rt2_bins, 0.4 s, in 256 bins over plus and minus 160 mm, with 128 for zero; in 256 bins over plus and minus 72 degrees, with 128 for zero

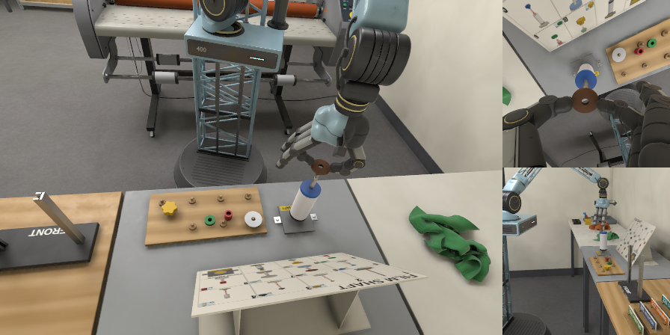R 636 364 251, -1 0 -100, -19 -98 0, 38, tips 0 -34 158, 30 95 176, 0 27 161, -30 97 176. Base. Camera 1073 194 701, -66 0 -75, -13 99 11

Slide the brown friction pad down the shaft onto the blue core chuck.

0 134 127 116 128 128 128 217 128 128 128 128 128 128 128 128 128 128 128 128 128 128 128
